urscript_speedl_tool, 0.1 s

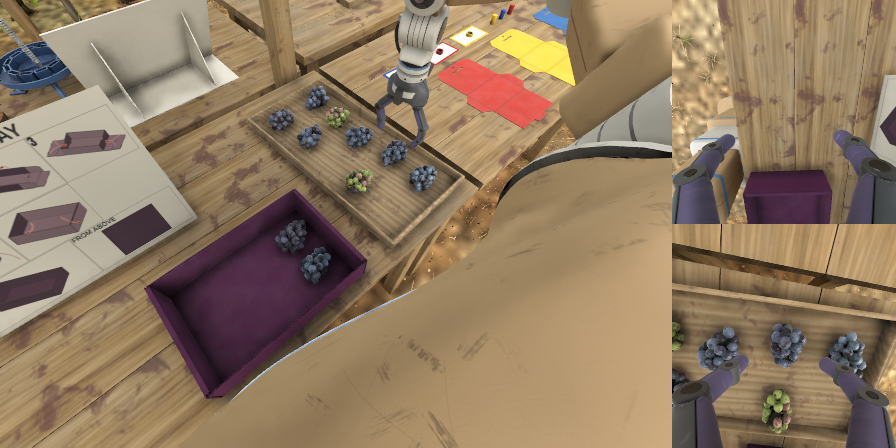R 148 491 540, 0 100 1, 75 0 -66, 78, tips 0 -48 146, 0 47 147. L -428 393 -60, 0 100 0, -66 0 75, 111, tips 0 64 146, 0 -63 147. Base. Head -40 59. Camera 585, 0 86 51, 100 0 0

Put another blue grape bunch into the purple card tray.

speedl(in_tool([-0.004, 0.002, 0.039, 0.00, 0.00, 0.00]), a=5) # right
rq_move(101) # right
set_thumb([0.000, 0.036, 0.001]) # right
set_index([0.000, -0.026, 0.000]) # right
speedl(in_tool([0.000, 0.000, 0.000, 0.00, 0.00, 0.00]), a=5) # left
rq_move(30) # left
set_thumb([0.000, 0.000, 0.000]) # left
set_index([0.000, 0.000, 0.000]) # left
set_base([0.000, 0.000, 0.00])
set_head([0.00, 0.00])
